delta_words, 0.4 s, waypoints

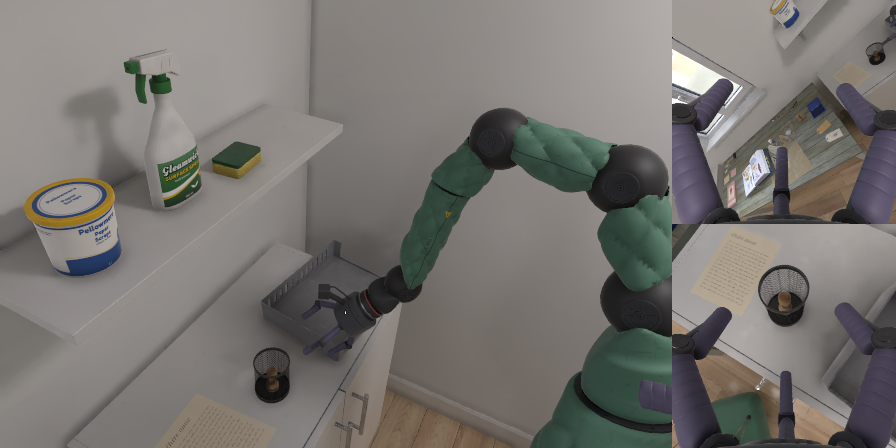R -5 826 709, -74 67 -7, -41 -35 84, 102. L 203 277 167, -81 30 51, 58 28 76, 102. Camera 987, 3 58 81, 100 -6 0

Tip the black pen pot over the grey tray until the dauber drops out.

R left 29 down 49 near 6 tipaway 1 cw 1 tipright 1 L tipaway 0
